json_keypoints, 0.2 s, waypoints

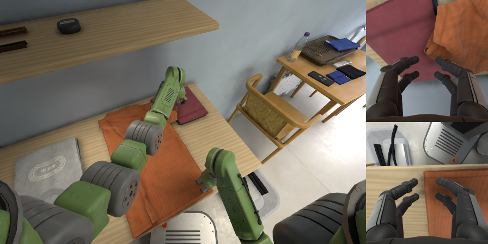R 279 -116 43, 0 0 -100, -45 89 0, 36, tips 18 -26 147, 18 26 147, -18 26 147, -18 -26 146. L 724 37 86, 32 2 -95, -18 98 -4, 32, tips 18 24 147, 18 -24 146, -18 -25 146, -18 24 146. Base. Head 0 54. Camera 106 -1 746, 58 0 -81, 0 -100 0
{"right": {"points": [278.7, -115.7, 162.8, 291.8, -140.7, 42.9, 266.4, -91.0, 42.8], "thumb": [18.5, -25.6, 146.7], "index": [18.4, 26.2, 146.8], "middle": [-18.4, 26.0, 146.6], "ring": [-18.4, -26.0, 146.3]}, "left": {"points": [685.3, 34.6, 199.7, 719.5, 62.2, 85.0, 728.7, 10.9, 87.3], "thumb": [18.3, 24.2, 146.6], "index": [18.4, -23.9, 146.3], "middle": [-18.4, -24.6, 146.1], "ring": [-18.4, 24.5, 146.2]}, "base": [0.0, 0.0, 0.000], "head": [-0.001, 0.950]}

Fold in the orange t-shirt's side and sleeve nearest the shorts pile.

{"right": {"points": [278.3, -115.1, 155.7, 291.4, -139.9, 35.8, 266.1, -90.3, 35.7], "thumb": [18.5, -26.0, 146.9], "index": [18.4, 26.0, 146.7], "middle": [-18.4, 25.5, 146.7], "ring": [-18.4, -25.8, 146.3]}, "left": {"points": [684.9, 31.1, 189.9, 721.9, 61.3, 76.8, 728.4, 9.6, 77.1], "thumb": [18.3, 24.1, 146.6], "index": [18.4, -24.1, 146.3], "ring": [-18.4, 24.6, 146.2]}, "base": [-0.1, 0.0, 0.000]}
